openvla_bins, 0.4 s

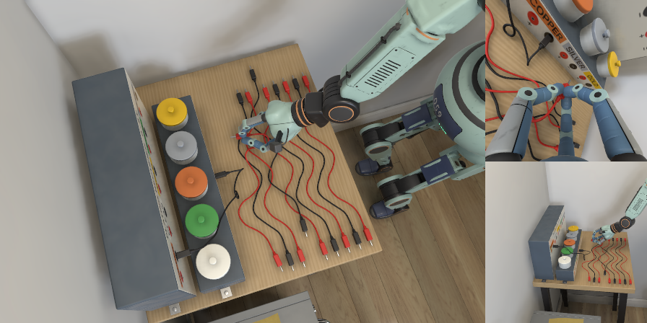R 4 -65 1019, -77 24 59, -36 -93 -9, 3, tips 0 -12 145, 3 1 141, -11 7 146. Camera 1026, -2 -33 -94

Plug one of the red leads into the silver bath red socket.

106 153 146 126 118 102 0 128 126 129 130 130 130 126 129 129
